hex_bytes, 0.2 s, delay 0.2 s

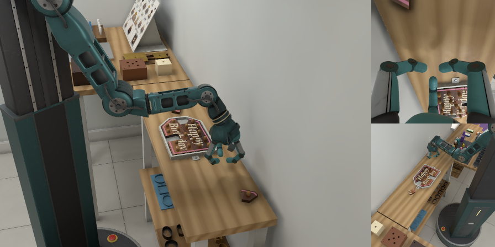R 141 812 1036, -1 100 0, -93 -1 38, 28, tips 0 -22 136, 19 11 136, -19 11 137. Base. Camera 856, 1 54 84, 100 -3 0

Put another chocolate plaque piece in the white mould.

97A6218068127F881BCFA800800800800800800800800800800800800
